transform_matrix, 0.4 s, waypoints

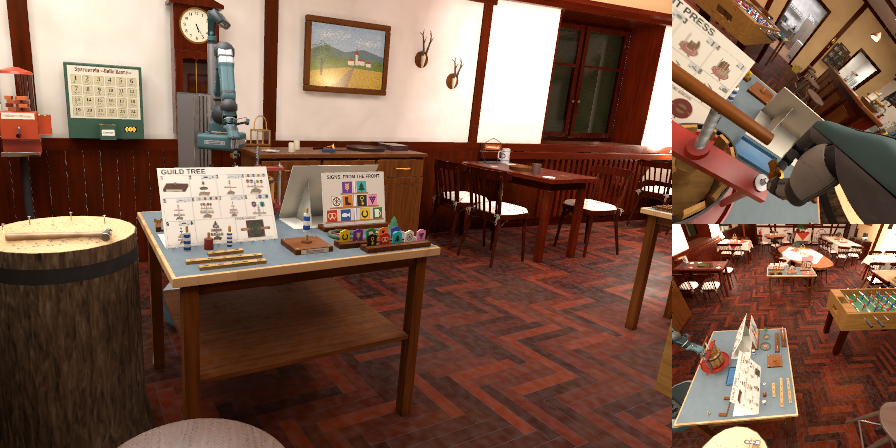R 288 -464 1047, 0 0 -100, 41 -91 0, 5, tips 16 32 124, 16 60 125, 7 45 63. Base. Camera 1008 -2580 1311, -11 96 -25, 99 13 5
matrix: 0.910 0.415 0.001 0.288 0.415 -0.910 -0.002 -0.464 0.000 0.002 -1.000 1.047; gripper: 0.005; thumb: 0.016 0.032 0.124; index: 0.016 0.060 0.125; middle: 0.007 0.045 0.063
base: 0.000 0.000 0.000

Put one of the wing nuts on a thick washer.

matrix: 0.910 0.414 -0.001 0.289 0.414 -0.910 -0.002 -0.463 -0.002 0.001 -1.000 1.030; gripper: 0.000; thumb: 0.016 0.041 0.121; index: 0.017 0.051 0.122; middle: 0.007 0.044 0.063
